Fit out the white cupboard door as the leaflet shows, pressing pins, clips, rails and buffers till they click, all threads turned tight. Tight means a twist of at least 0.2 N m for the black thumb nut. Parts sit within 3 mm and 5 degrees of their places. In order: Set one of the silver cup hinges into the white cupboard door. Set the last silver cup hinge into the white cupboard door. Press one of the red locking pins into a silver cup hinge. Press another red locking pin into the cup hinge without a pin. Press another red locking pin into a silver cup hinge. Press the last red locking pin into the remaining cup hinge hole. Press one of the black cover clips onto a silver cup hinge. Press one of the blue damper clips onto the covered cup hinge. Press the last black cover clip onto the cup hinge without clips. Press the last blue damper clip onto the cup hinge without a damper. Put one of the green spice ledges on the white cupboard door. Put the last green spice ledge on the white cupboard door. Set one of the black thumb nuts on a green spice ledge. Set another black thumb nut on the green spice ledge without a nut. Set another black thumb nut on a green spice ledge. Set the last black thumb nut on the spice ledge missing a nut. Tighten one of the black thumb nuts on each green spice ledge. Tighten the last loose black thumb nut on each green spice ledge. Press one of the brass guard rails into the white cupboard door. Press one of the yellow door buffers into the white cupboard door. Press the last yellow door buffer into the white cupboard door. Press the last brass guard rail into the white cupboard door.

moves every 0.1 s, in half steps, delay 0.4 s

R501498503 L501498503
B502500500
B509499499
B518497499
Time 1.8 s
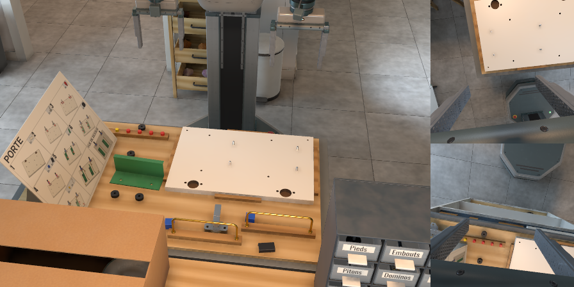C539 R455711639500600500599500490128e377654671 L560697586500600500401500510128e626642639

B527496498
B535495498
B542494497
L499498502 B547494497
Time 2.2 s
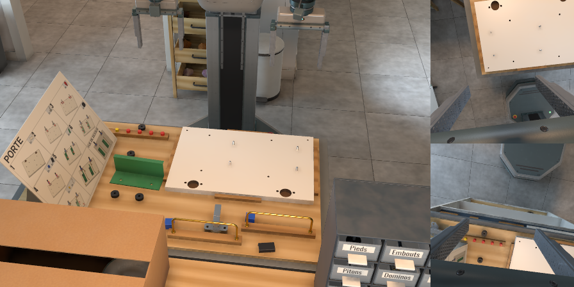C539 R454711637500600500599500489128e376654668 L559696583500600500401500511128e624642636

B550493496
B552493496
B553493496
B552493496
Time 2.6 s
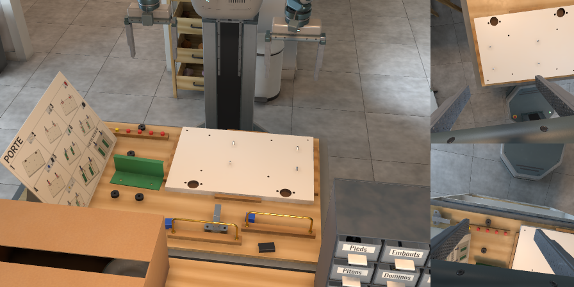C539 R449711619500600500599500489128e371654653 L553697565500600500401500511128e619642618

B549493496
B544494497
B539495497
B532495498
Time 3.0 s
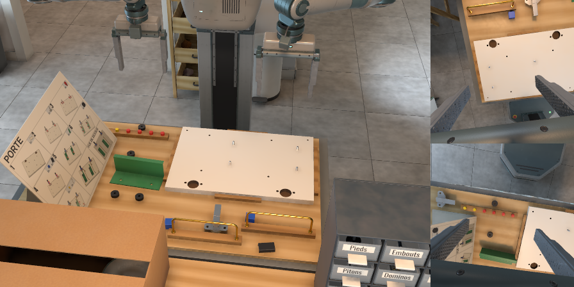C539 R442711599500600500599500487128e365654633 L546697543500600500401500512128e612642595

B524496498
R501498504 B515498499
hold
hold
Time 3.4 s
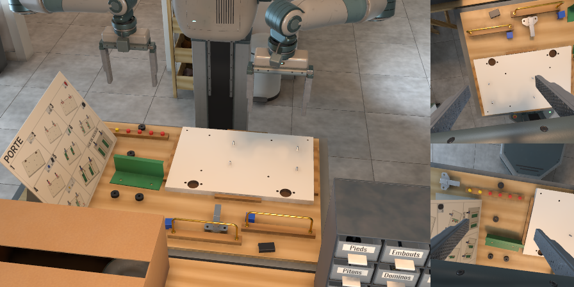C539 R436711583500600500599500487128e360654618 L540697526500600500401500513128e607642578

hold
hold
hold
hold
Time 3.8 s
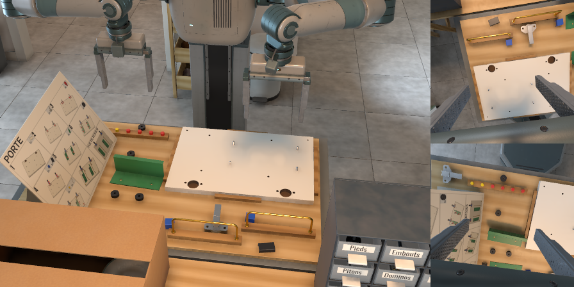C539 R435711579500600500599500486128e358654614 L538697523500600500401500514128e606642574

hold
hold
hold
R490492509499518496500
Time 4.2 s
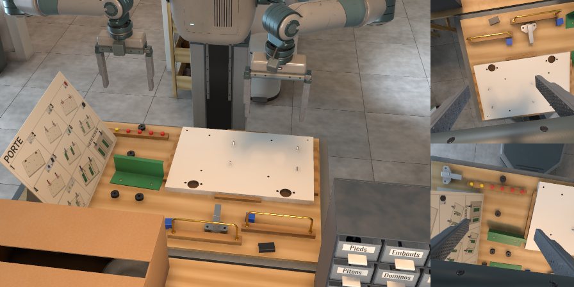C539 R435711579500600500599500486128e359654614 L539697523500600500401500514128e606642574

R474486518500538489482
R445476533500560483500
R418464549502574477474
R394454563505584474500 L499498504
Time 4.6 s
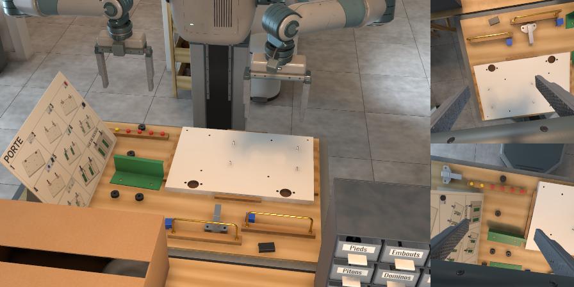C539 R435711580500600500599500485128e358654615 L539697523500600500401500514128e606642574

R380450571508588473476e412514677
R374448576510588472500
R372450577514588473475
R372452577519588471500
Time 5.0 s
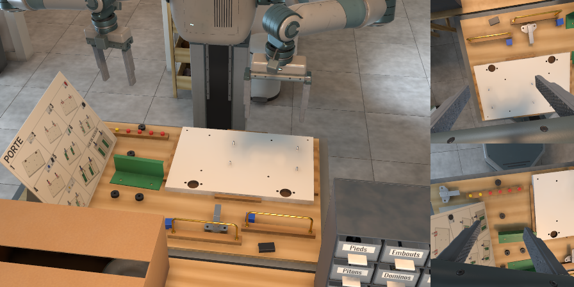C539 R424706586512599499585489449084e346656632 L539697523500600500401500514128e606642574

R372456577524588470500
R377464574526588469500
R387476570528584470500
R414494554527572474500
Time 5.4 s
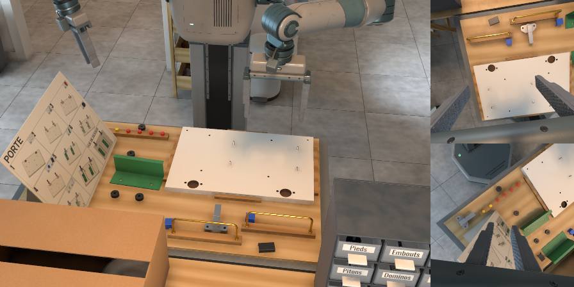C539 R402698598526596496547483413034e334660664 L538697523500600500401500514128e606642574

R444512537522556480500
R474542518515534488500
R491570507
R499606504
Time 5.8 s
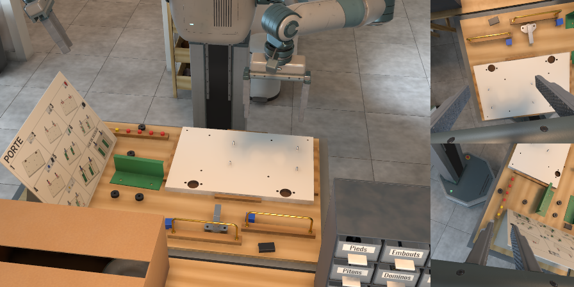C539 R383694609541591493499493400034e332666689 L538697523500600500401500514128e606642574

R501634503
R501652503e504516525
R501660503e503516516 Le498504499
R501662503
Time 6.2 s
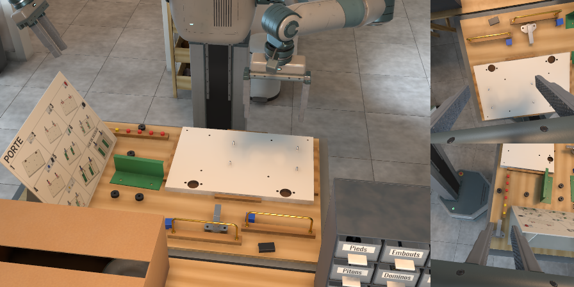C539 R380704611545589493484500401034e333668696 L538697523500600500401500514128e606642574

R503660503
R503654503499502502500
R503644503
R501618503
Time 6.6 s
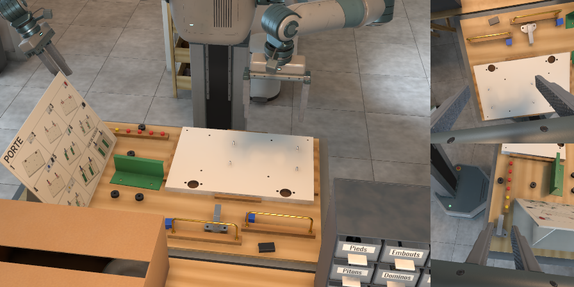C539 R379730611545589493484500401034e334671700 L538697523500600500401500514128e605643574

R501590503
R501554503
hold
hold
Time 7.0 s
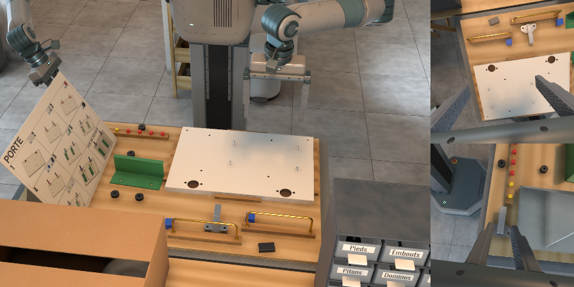C539 R380754612545589493483501401034e333672697 L538697523500600500401500514128e605643574

R501498503
hold
hold
hold
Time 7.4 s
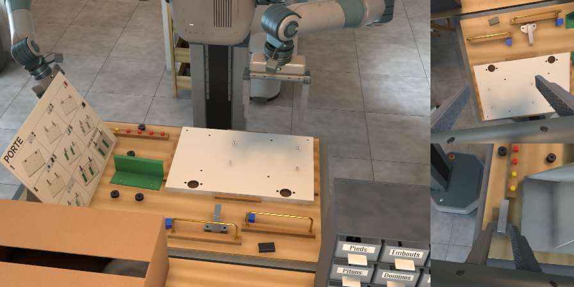C539 R380761612545589493483500401034e333672695 L538697523500600500401500514128e606642574

hold
R504496501
R504494501
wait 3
R510514502
R517528500500498500500
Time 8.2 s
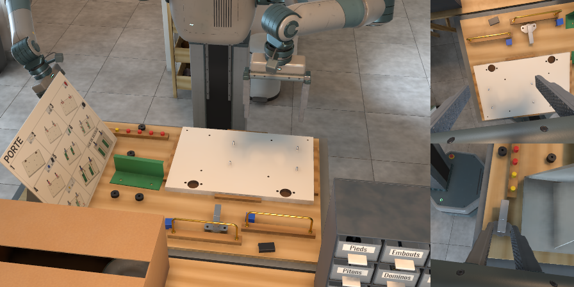C539 R380761612544589493483500401034e333672696 L538697523500600500401500514128e605642574

R523540500
R524540498
R519528501
hold
R504502501
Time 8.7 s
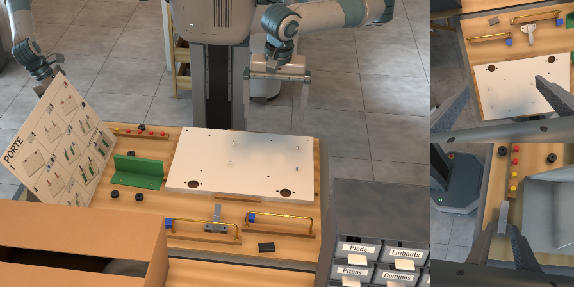C539 R381764612545589493484500401034e333673693 L538697523500600500401500514128e605643574

hold
hold
R502498501
R502498501500500500466
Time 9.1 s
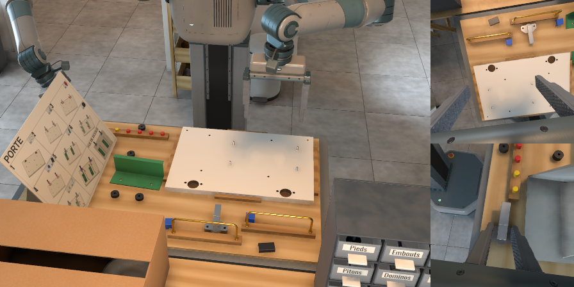C539 R384769611545589493484500401034e333674691 L538697523500600500401500514128e605642574

hold
hold
hold
R502486501 L496504499500480500500
R502464501 L488512493500442500500
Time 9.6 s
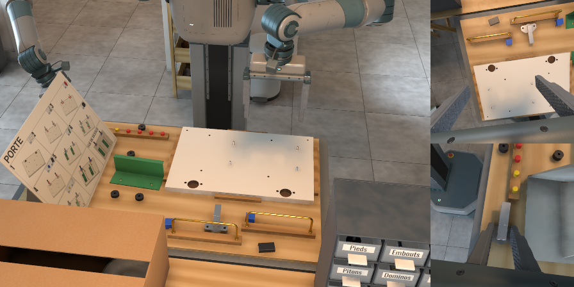C539 R384769611545589493484500401017e333674691 L538697523500600500401500514128e605642574

R502432501 L476526485500404500485
R502404501 L462540476500378500500e455502477
R503392503 L452554468500368500480e446506474
R503394503 L443564462498364499500
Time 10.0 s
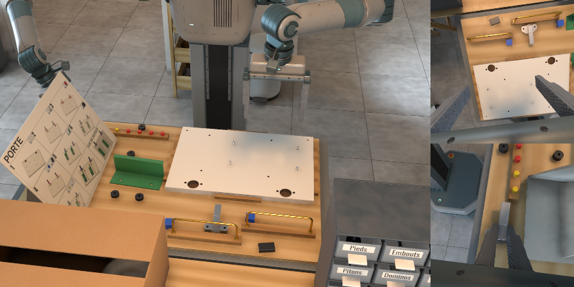C539 R384767611545589493484500401017e333674692 L537698522500600500400500503128e605643574

R502392507 L440572459498362499481
R505380508 L437576458498360499500
R516366508 L437582458498360499481
R535358504 L437586458498360499500
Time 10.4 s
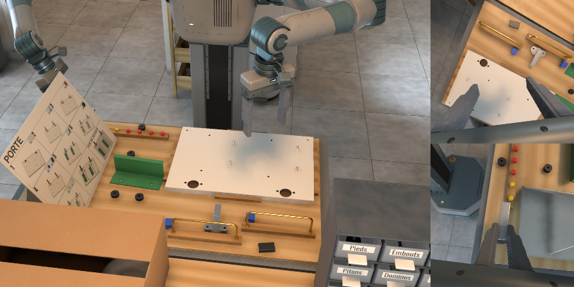C539 R384751611544589493484500401017e333671697 L530706517500600501422501437093e597643570

R562368493 L437592458497360501480e415538471
R589388479 L437598456497360501500e413544475
R613418465 L439606458497360501500
R636446449 L439614458498360499500
